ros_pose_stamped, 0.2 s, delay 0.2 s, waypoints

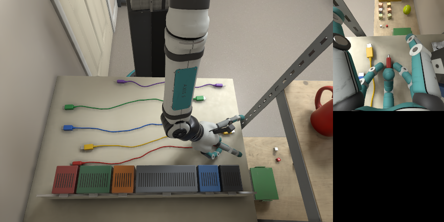R 592 94 24, 15 68 -72, 45 -69 -56, 91, tips 0 -119 127, 71 -23 153, 12 17 146, 13 -17 93, -20 -7 146. Base. Camera 768 -174 756, -41 13 -90, 19 98 6
pose: {position: {x: 0.5917, y: 0.0943, z: 0.0242}, orientation: {x: -0.908, y: -0.190, z: -0.152, w: 0.341}}
gripper: {position: 0.0906}
thumb: {thumb_x: 0.0000, thumb_y: -0.1186, thumb_z: 0.1271}
index: {index_x: 0.0711, index_y: -0.0232, index_z: 0.1526}
middle: {middle_x: 0.0118, middle_y: 0.0166, middle_z: 0.1464}
ring: {ring_x: 0.0127, ring_y: -0.0168, ring_z: 0.0933}
little: {little_x: -0.0197, little_y: -0.0065, little_z: 0.1462}
base: {forward: 0.0000, left: 0.0000, turn_left: 0.000}

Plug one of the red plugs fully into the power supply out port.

pose: {position: {x: 0.5922, y: 0.0956, z: 0.0188}, orientation: {x: -0.908, y: -0.189, z: -0.152, w: 0.341}}
gripper: {position: 0.0898}
thumb: {thumb_x: 0.0000, thumb_y: -0.1186, thumb_z: 0.1273}
index: {index_x: 0.0906, index_y: -0.0294, index_z: 0.1448}
middle: {middle_x: 0.0117, middle_y: 0.0158, middle_z: 0.1465}
ring: {ring_x: 0.0126, ring_y: -0.0167, ring_z: 0.0932}
little: {little_x: -0.0198, little_y: -0.0067, little_z: 0.1462}
base: {forward: 0.0006, left: 0.0003, turn_left: -0.001}
